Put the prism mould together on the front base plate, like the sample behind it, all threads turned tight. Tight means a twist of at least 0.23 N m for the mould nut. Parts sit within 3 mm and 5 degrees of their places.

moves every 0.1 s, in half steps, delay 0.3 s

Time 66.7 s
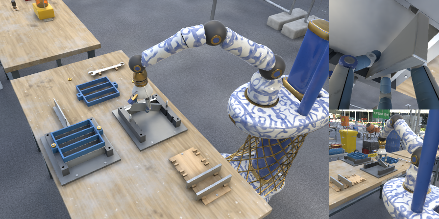C543 R494740513514599503450504587004t500486647i507506644m496506644e558644514

R502522501510500485500m513488489
R505510503i486490490
R504502505501500498500t500518491
hold
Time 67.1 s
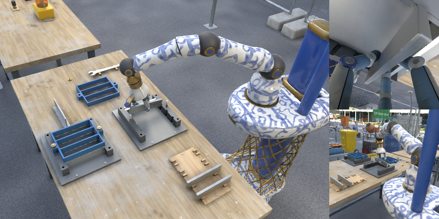C543 R494741513529595513451503587004t500486647i508506644m497506643e554654511

hold
R507498505m512489490
R508496506500502500500i486491490
R509496509502504501500t500517491m511489491
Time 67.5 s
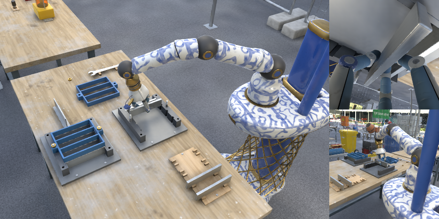C543 R494742513531594514451503587004t500485647i508505644m497506643e552658510

R507496510i486491491
R507496507500502500500
Rm509490492
hold
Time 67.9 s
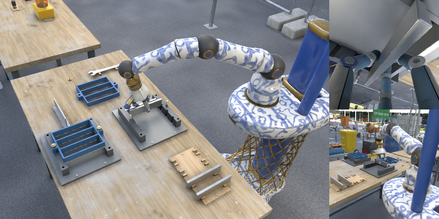C543 R494742514530594514453502588005t500485647i509505644m498506643e553657510

hold
R502496504i486492491
R500494503t500516491
R500490503
R502486501
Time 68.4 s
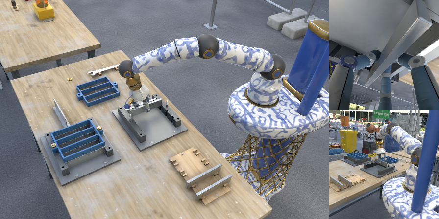C543 R494742514530594514453502588005t500485647i509505644m498506643e553656510

R505486503t500517491
R507488505i485491490
Rm510489491
hold
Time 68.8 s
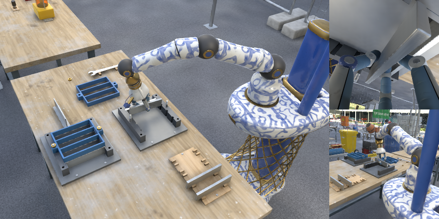C543 R494740514531594514453502588005t500485647i509505644m498506643e553657510

hold
R500498500
R496496499
R494496498
R495494497
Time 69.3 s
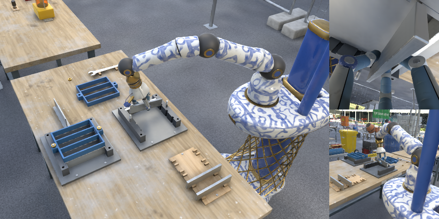C543 R494739514530594514453502588005t500485647i509505644m498506643e553655510

R498490499
R499484502
R498484506
R499486509
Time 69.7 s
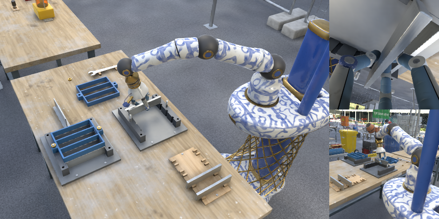C543 R493739514531594514453502588005t500485647i509505644m498506643e552657510

R499490512
R501494513
R501496508
hold
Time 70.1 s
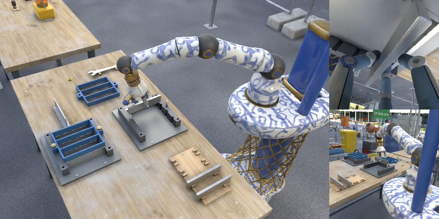C543 R493737515531594514453502588005t500485647i509505644m498506643e552657511

hold
R503504495499502502500
R507512490
R509512491499502502500
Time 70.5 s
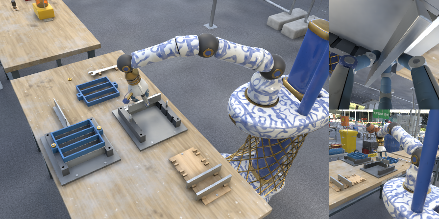C543 R493737516531594514453502588005t500485647i509505644m498506643e552656512

R506512492499502502500
R503506495
R501502498
hold
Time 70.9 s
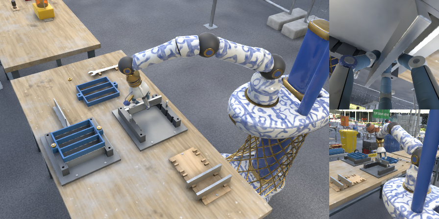C543 R494739515530595513454502589005t500485647i509505644m498506643e553655511

hold
hold
R501496498
R501498498499502502500
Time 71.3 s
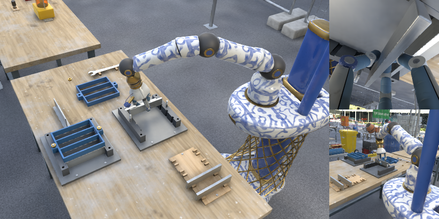C543 R494741514530595512455502589005t500485647i509505644m498506643e553655511

R501500498
R502500501499500502500
R502500501
R502498501499500502500
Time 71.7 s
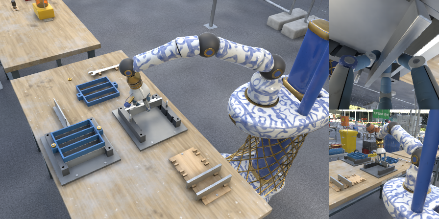C543 R495741514529595512455503589005t500485647i509505644m498506643e553655511

hold
R502496501
hold
hold
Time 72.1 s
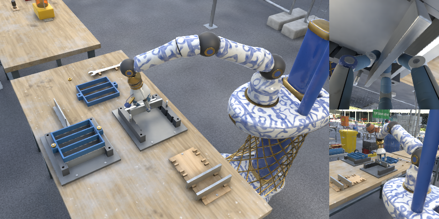C543 R495742514528595511455503589005t500485647i509505644m498506643e553654511

R500498500
hold
R500500500501500498500
R500500500
R498504499500500497500
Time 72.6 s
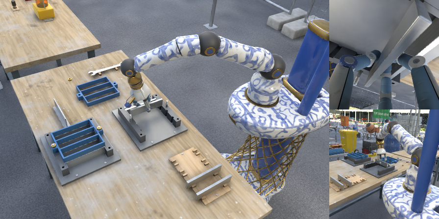C543 R495742514528595511455503589005t500485647i509505644m498506643e554654511

R500506500
hold
hold
hold
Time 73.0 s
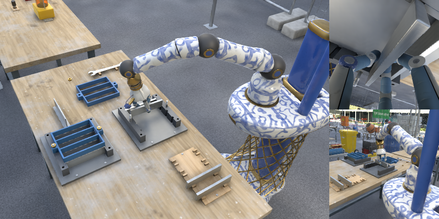C543 R495743514530595512455503589005t500485647i509505644m498506643e553656511

R498502499501500498500
R498510499502500497500
R500516500502500497500
R500516500
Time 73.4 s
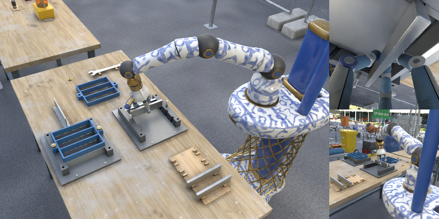C543 R495744514530595512455503589005t500485647i509505644m498506643e553656511

R499512502497500505500
R502508501493500510500
R503504502494500513500
R502504501494500513500
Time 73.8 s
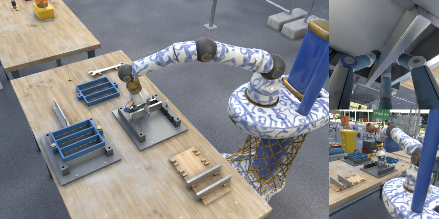C543 R495748514532594513455503589005t500485647i509505644m498506643e551661510

R502502501494500508500
R502500501495500507500
hold
hold
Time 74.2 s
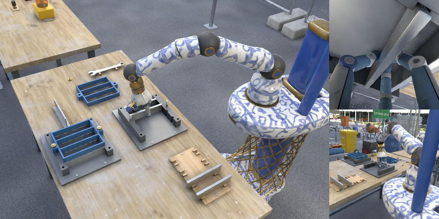C543 R495750514523597508455503589005t500485647i509505644m498506643e553654511

R502500501t500513494i489493494m508492494
Rt500505498i496498498m503497498
Rt500499500i501500500m499500500
Rt500499500i501500500m499501500
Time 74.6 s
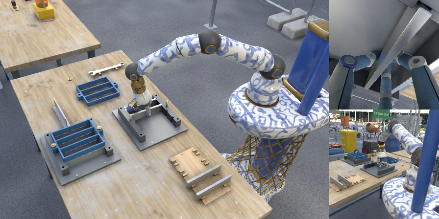C543 R495751514521597507455504589005t500485647i509505644m498506643e554652512

R500498500t500498499i501501499m499501499
Rt500498499i501501499m498501499
Ri500500499
Rm499500500
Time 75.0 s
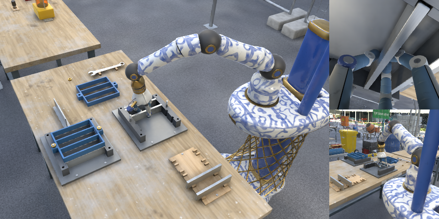C543 R495751514521597507455504589009t500483648i511506645m496507644e554652512

Rt500498500i503502501m493502502
R500494500498500503500t500496500i507504502m488503503
R500490503495500507500t500499500i506503502m490502503
R502484504493500510500t500494500i509505502m489504502
R500480503492500514500m492503501
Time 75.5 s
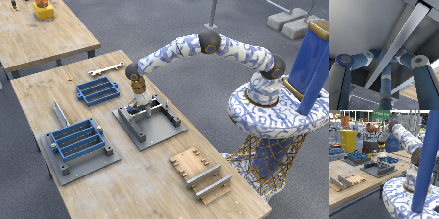C543 R495751514521597507455504589012t500481647i511507644m494508643e554652512

R502476501490500517500
R503476502487500518500m496501500e528452527
R503478502487500518500e526456528
R503482502490500515500e524464522
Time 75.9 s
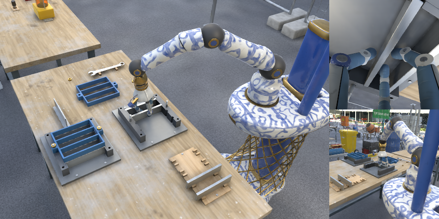C543 R495748515514599502454504589031t500475647i520512647m481512646e557646514

R503488500494500508500e514480512
R500496500
hold
hold
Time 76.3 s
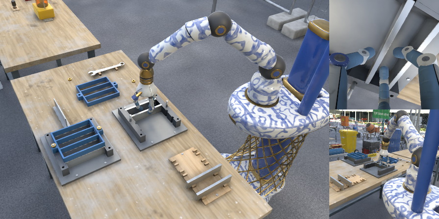C543 R495743515501600493453506588036t500474647i522513647m477513646e563636519

R503476495500500503500
R510456485501500506500
R533460457498500516500
R554474428498498528500
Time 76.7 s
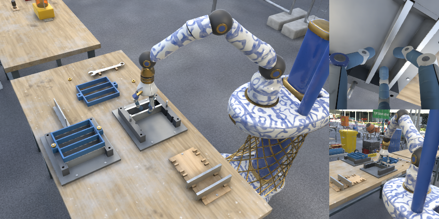C543 R495743515500600493453506588036t500474647i522513647m477513646e563635519

R565482411498498530500
R568488408498500528500
R568494408497500522500
R565496409498498516500
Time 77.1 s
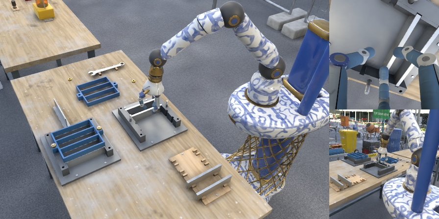C543 R501735505487599492452501588037t500474647i522513647m477513646e574624516

R565500409497496510500
R564502406
R562502409497498500500
R563504407498496499500
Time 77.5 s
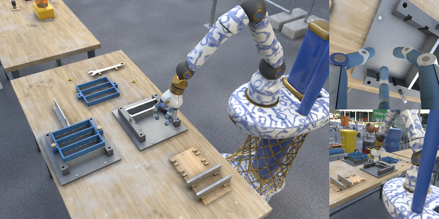C543 R515733485469595489452494588037t500474647i522513647m477513646e589615507

R563508407497496498500
R563510407
R563510407497498498500
R563512407497496498500
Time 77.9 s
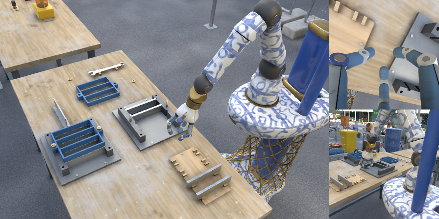C543 R529733464468594487450495587037t500474647i522513647m477513646e598614496

R560514412497496498500
R555512419
R541510438498498499500
R529508459
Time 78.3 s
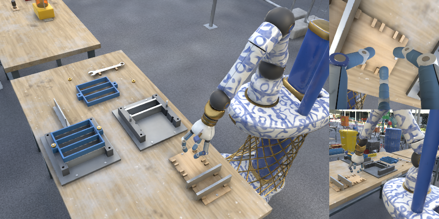C543 R543736443469594484448498586037t500474647i522513647m477513646e606616485

R514504480497498500500
R505500493
hold
hold
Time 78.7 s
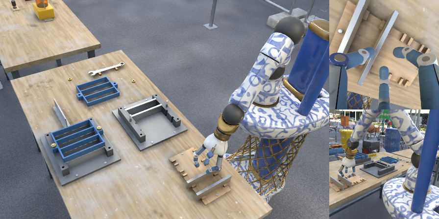C543 R552738428470594482447499585037t500474647i522513647m477513646e612620477

hold
hold
R498518499
R497536498500502500500
R497540498
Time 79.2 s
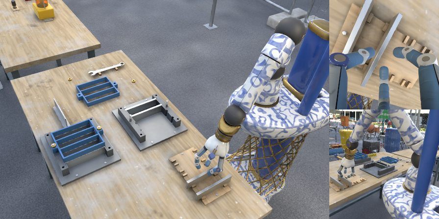C543 R553738427470594481447500584037t500474647i522513647m477513646e612620476

R500534500
R502520501
hold
R500500500
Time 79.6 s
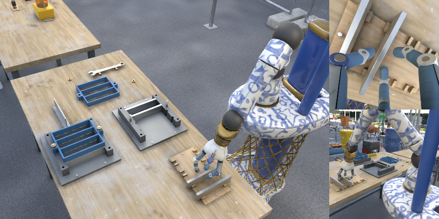C543 R553745427470594482447500585037t500474647i522513647m477513646e610623473

Rt500503500i497498500m502499500
Rt500509500i492495500m507496500
Rt500512500i489493500m510494500
Rt500512500i490494499m510494500
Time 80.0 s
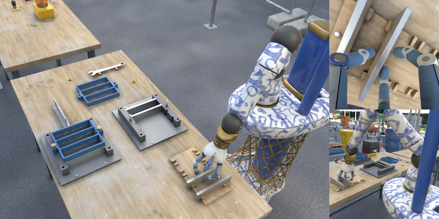C543 R553747427470594482447500585036t500474647i522513647m477513646e609624472

Rt500506500i494497499m505498500
Rt500499499i496498499m505498500
Rt500507496i493494496m506496496
Rt500517491i482489488m517489489
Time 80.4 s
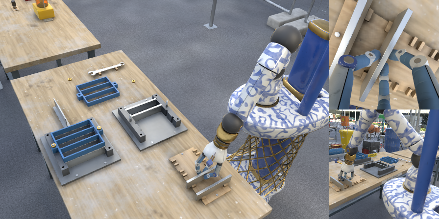C543 R553747427470594482447500585015t500485648i513508647m486508647e609624472

Rt500525487i476485481m523486482
Rt500523487i480486484m518487486
Ri484486487m515487488
Rt500520489i485486488m514487489
